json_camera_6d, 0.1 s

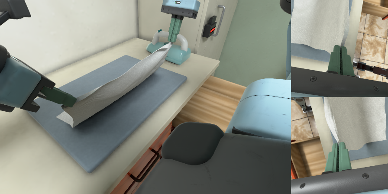R 94 -207 548, -18 87 45, -79 -40 46, 2. L -152 5 300, 35 34 87, 79 39 -47, 2. Head -52 40. Camera 1299, 0 -77 -64
{"right": {"position": [0.094, -0.207, 0.548], "rotation": [-0.583, 0.270, -0.766, -0.791, -0.403, 0.460], "gripper": 0.002}, "left": {"position": [-0.152, 0.005, 0.300], "rotation": [0.498, -0.857, 0.130, 0.793, 0.390, -0.468], "gripper": 0.002}, "head": [-0.912, 0.693]}

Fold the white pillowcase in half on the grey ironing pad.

{"right": {"position": [0.094, -0.238, 0.508], "rotation": [-0.583, 0.295, -0.757, -0.784, -0.447, 0.430], "gripper": 0.000}, "left": {"position": [-0.155, -0.028, 0.260], "rotation": [0.477, -0.876, 0.073, 0.793, 0.393, -0.466], "gripper": 0.001}, "head": [-0.912, 0.693]}
